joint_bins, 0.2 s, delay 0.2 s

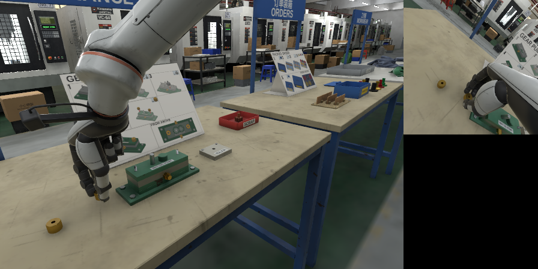R joints -39 33 92 -45 31 48, 639 418 50, -1 -1 -100, 98 22 -1, 15, tips 22 47 177, 35 83 179, 9 84 177, -14 61 79, -31 60 72. Torso joints 467. Camera 150 441 336, 80 -47 -36, -52 -86 -4

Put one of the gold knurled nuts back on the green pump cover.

142 116 136 169 120 70 1 128 128 128 128 128 128 128 128 128 128 128 128 128 128 128 128
